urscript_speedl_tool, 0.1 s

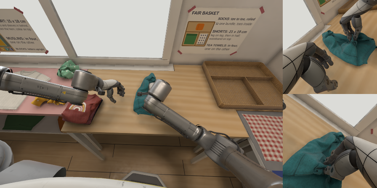R 57 602 445, -5 100 0, 4 0 100, 1, tips 16 38 135, 25 54 136, 4 56 136, -12 51 132. L -131 567 421, 17 98 -12, -57 0 -82, 41, tips 14 -22 134, 25 -80 135, 6 -80 135, -12 -81 131. Base. Head 9 52. Camera 1496, 0 79 62, 100 0 0

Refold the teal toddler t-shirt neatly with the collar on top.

speedl(in_tool([0.015, -0.005, -0.033, 0.00, 0.00, 0.00]), a=5) # right
rq_move(255) # right
set_thumb([0.000, 0.000, 0.000]) # right
set_index([0.000, 0.000, 0.000]) # right
set_middle([0.000, 0.000, 0.000]) # right
set_ring([0.000, 0.000, 0.000]) # right
speedl(in_tool([0.000, 0.000, 0.000, 0.00, 0.00, 0.00]), a=5) # left
rq_move(152) # left
set_thumb([0.000, 0.000, 0.000]) # left
set_index([0.000, 0.000, 0.000]) # left
set_middle([0.000, 0.000, 0.000]) # left
set_ring([0.000, 0.000, 0.000]) # left
set_base([0.000, 0.000, 0.00])
set_head([0.00, 0.00])
